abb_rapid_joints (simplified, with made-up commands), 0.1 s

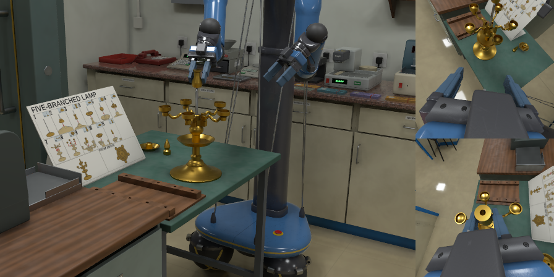R joints -29 27 93 -9 -73 10, 664 76 341, 70 23 -67, 31 -95 0, 35. L joints 30 -5 135 43 -104 -48, 443 255 324, 56 -44 -71, -62 -78 0, 94. Torso joints 729. Base. Camera 2198 1083 673, -81 -51 -28, -54 84 2
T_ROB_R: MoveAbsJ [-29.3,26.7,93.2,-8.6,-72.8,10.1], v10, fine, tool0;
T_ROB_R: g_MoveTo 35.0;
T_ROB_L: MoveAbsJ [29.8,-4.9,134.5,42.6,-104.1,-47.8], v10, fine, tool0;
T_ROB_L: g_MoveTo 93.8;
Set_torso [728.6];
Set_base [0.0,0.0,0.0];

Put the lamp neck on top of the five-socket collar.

T_ROB_R: MoveAbsJ [-29.3,26.2,93.0,-8.6,-72.1,10.1], v30, fine, tool0;
T_ROB_R: g_MoveTo 25.4;
T_ROB_L: MoveAbsJ [29.8,-4.9,134.6,42.6,-104.1,-47.8], v10, fine, tool0;
Set_base [0.0,-0.1,0.0];
